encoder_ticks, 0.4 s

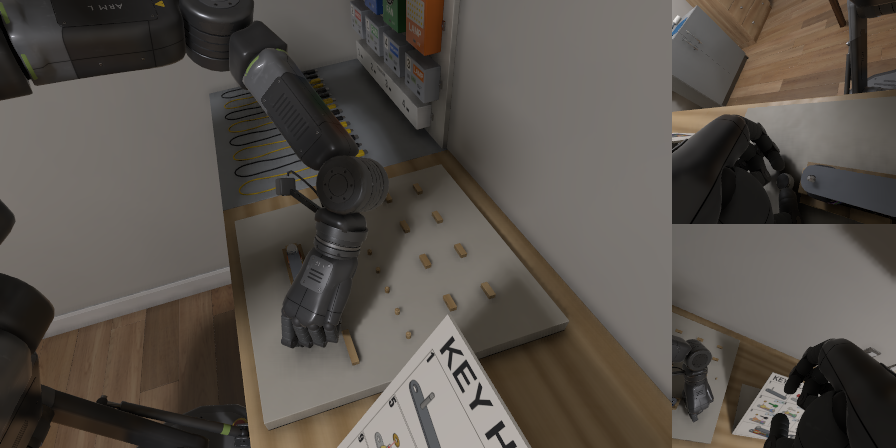R joints 134 7 -67 91 -82 113 -93, 299 46 563, 0 0 -100, 100 0 0, 11, tips 18 29 106, 17 65 108, 6 44 74, -10 40 66, -21 39 60. L joints 81 34 -110 86 125 -57 -90, 387 101 24, 0 0 -100, 57 82 0, 10, tips 18 -30 106, 18 -65 108, 7 -44 74, -9 -40 66, -21 -39 59. Torso joints 377. Base. Camera 472 -204 533, -8 71 -70, 99 -1 -12
3575,2129,1283,3087,1118,3338,993,11,18,29,106,17,65,108,6,44,74,-10,40,66,-21,39,60,2965,2431,792,3030,3466,1395,1019,10,18,-30,106,18,-65,108,7,-44,74,-9,-40,66,-21,-39,59,377,0,0,2048

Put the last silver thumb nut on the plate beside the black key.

3574,2129,1282,3087,1118,3338,993,11,18,28,106,17,65,108,6,44,75,-10,41,66,-20,39,60,2960,2429,793,3025,3464,1396,1016,9,17,-29,106,18,-65,108,7,-44,74,-10,-40,66,-21,-39,59,377,0,0,2048
